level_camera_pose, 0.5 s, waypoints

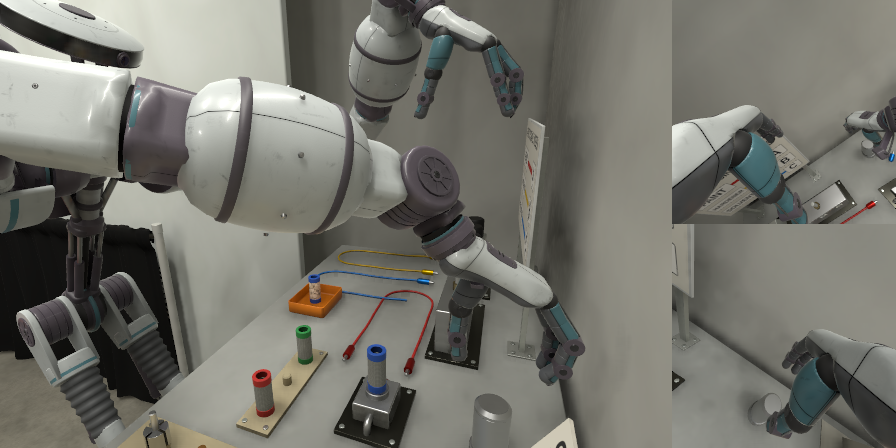R 204 313 420, 0 100 0, 94 0 -34, 84, tips 21 6 153, 30 110 154, 6 110 155. L 218 1 669, 0 100 0, -88 0 47, 119, tips 22 14 152, 30 -130 154, 6 -130 154. Base. Camera 1334, -1 29 96, 100 4 0
R551578355500600500594500466084t500500500i500500500m500500500 L554500417500600500412500547119t500500500i500500500m500500500 B500500500

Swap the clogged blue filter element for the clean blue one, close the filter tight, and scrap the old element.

R549600353500600500594500466076t501504500i500496500m500496500
